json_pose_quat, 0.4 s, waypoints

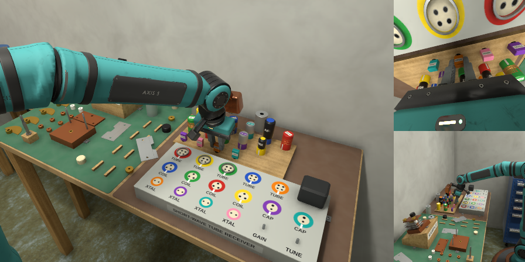R 702 -46 42, 25 8 -97, -29 96 0, 20. Camera 187 -498 598, 55 58 -59, 72 -69 -1
{"arm": {"position": [0.702, -0.046, 0.042], "rotation": [0.131, -0.148, 0.980, 0.020], "gripper": 0.020}}

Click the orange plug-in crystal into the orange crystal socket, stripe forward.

{"arm": {"position": [0.649, -0.045, 0.103], "rotation": [0.132, -0.148, 0.980, 0.020], "gripper": 0.000}}
